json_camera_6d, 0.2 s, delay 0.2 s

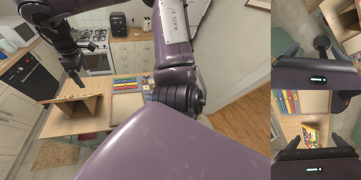R -248 -67 435, -4 60 80, 17 79 -59, 110. L -503 175 201, 0 61 79, 55 -66 51, 110. Base. Head -57 52. Camera 719, 0 -61 -79
{"right": {"position": [-0.248, -0.067, 0.435], "rotation": [0.985, -0.115, 0.132, 0.171, 0.792, -0.586], "gripper": 0.110}, "left": {"position": [-0.503, 0.175, 0.201], "rotation": [-0.838, -0.433, 0.332, 0.545, -0.664, 0.512], "gripper": 0.110}, "base": [0.000, 0.000, 0.000], "head": [-0.995, 0.913]}

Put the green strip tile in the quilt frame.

{"right": {"position": [-0.244, -0.087, 0.463], "rotation": [0.797, -0.463, 0.388, 0.602, 0.665, -0.442], "gripper": 0.110}, "left": {"position": [-0.503, 0.174, 0.201], "rotation": [-0.839, -0.432, 0.332, 0.545, -0.664, 0.512], "gripper": 0.110}, "base": [0.000, 0.000, 0.000], "head": [-0.995, 0.913]}
